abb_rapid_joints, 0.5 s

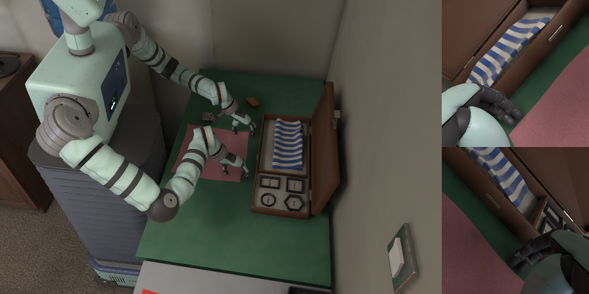R joints 51 23 -71 98 44 -102 118, 448 -13 12, 0 0 -100, 100 -6 0, 44, tips 13 11 104, 17 68 106, 4 68 105. L joints 19 32 -30 109 37 -85 64, 461 187 12, 0 0 -100, -100 7 0, 44, tips 11 -11 104, 18 -68 105, 4 -67 105. Torso joints 270. Base. Camera 510 -791 1025, -9 66 -75, 99 12 -2
T_ROB_R: MoveAbsJ [51.4,23.5,-71.3,98.0,44.4,-102.0,118.4], vmax, fine, tool0;
T_ROB_R: g_MoveTo 44.0;
T_ROB_R: Set_thumb [12.7,11.3,104.1];
T_ROB_R: Set_index [17.5,67.9,105.6];
T_ROB_R: Set_middle [3.8,68.1,104.8];
T_ROB_L: MoveAbsJ [18.8,32.4,-30.2,109.0,37.0,-85.2,63.6], vmax, fine, tool0;
T_ROB_L: g_MoveTo 44.1;
T_ROB_L: Set_thumb [11.5,-10.8,104.5];
T_ROB_L: Set_index [17.7,-67.5,105.5];
T_ROB_L: Set_middle [3.6,-67.3,105.2];
Set_torso [270.3];
Set_base [0.0,0.0,0.0];

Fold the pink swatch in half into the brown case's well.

T_ROB_R: MoveAbsJ [51.4,23.4,-71.5,97.5,44.3,-101.5,118.2], vmax, fine, tool0;
T_ROB_R: g_MoveTo 20.4;
T_ROB_R: Set_thumb [12.4,18.6,105.0];
T_ROB_R: Set_index [17.4,58.0,105.6];
T_ROB_R: Set_middle [3.9,59.0,105.6];
T_ROB_L: MoveAbsJ [18.7,32.3,-30.5,108.4,36.1,-84.1,63.4], vmax, fine, tool0;
T_ROB_L: g_MoveTo 23.1;
T_ROB_L: Set_thumb [12.5,-15.8,104.5];
T_ROB_L: Set_index [17.7,-58.9,105.5];
T_ROB_L: Set_middle [3.7,-58.2,105.2];
Set_base [-0.1,0.0,0.0];
